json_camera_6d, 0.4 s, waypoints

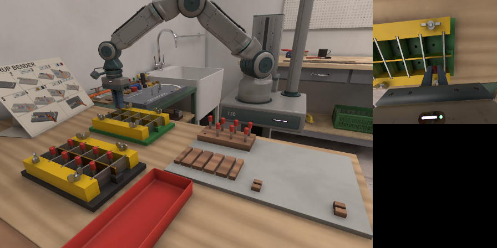R -290 -81 913, 3 91 40, -88 -17 44, 12. Base. Camera 371, -3 -92 -40
{"arm": {"position": [-0.290, -0.081, 0.913], "rotation": [-0.469, 0.368, -0.803, -0.883, -0.167, 0.440], "gripper": 0.012}, "base": [0.000, 0.000, 0.000]}

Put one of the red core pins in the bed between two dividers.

{"arm": {"position": [-0.289, -0.072, 0.918], "rotation": [-0.469, 0.368, -0.803, -0.883, -0.167, 0.440], "gripper": 0.000}, "base": [0.000, 0.000, 0.000]}
